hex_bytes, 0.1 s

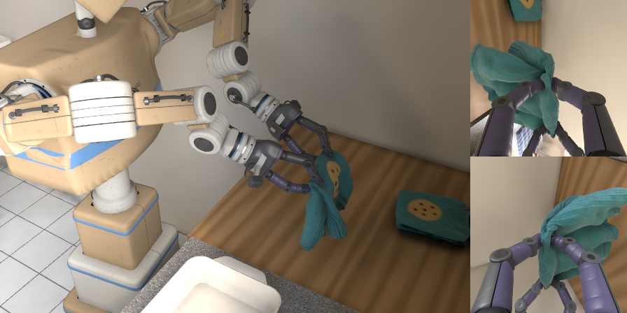R 158 591 732, 89 44 -13, -42 89 16, 2, tips 0 -11 146, 0 7 146. L 197 591 833, 77 45 -45, 42 -89 -17, 0, tips 0 7 144, 0 -10 143. Base. Camera 1720, 0 58 81, 100 0 0

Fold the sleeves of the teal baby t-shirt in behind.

8287EE80D82E817808FFF8008008008008008007E38158247DB7EB813FFF800800800800800800800800800
